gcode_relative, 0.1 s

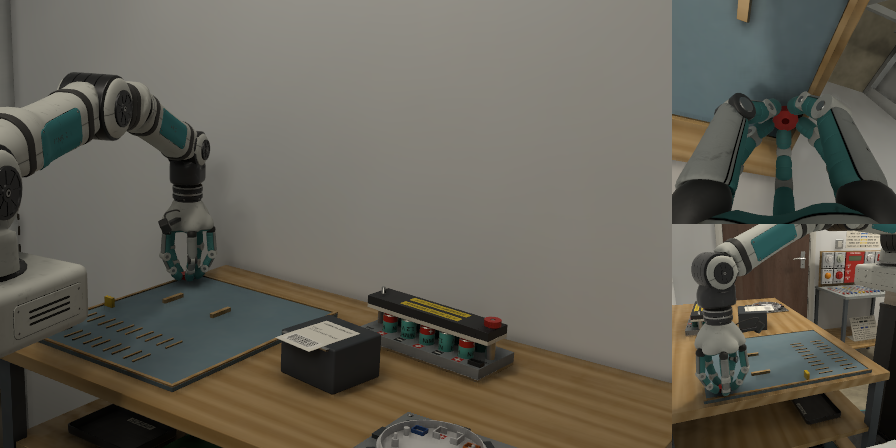R 779 165 30, 0 0 -100, 71 70 0, 25, tips 0 -19 147, 19 -7 148, 13 18 148, -12 16 148, -18 -6 148. Base. Camera -803 -938 644, 87 43 -26, 45 -89 4

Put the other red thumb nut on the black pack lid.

G91 G1 X0.5 Y0.7 Z8.4 A0.0 B0.0 C0.0 S8.7
M100 (thumb) 0.0 2.8 -1.9
M100 (index) -4.4 2.0 -2.7
M100 (middle) -1.8 -2.1 -2.2
M100 (ring) 2.2 -2.4 -2.3
M100 (little) 3.4 2.0 -2.6
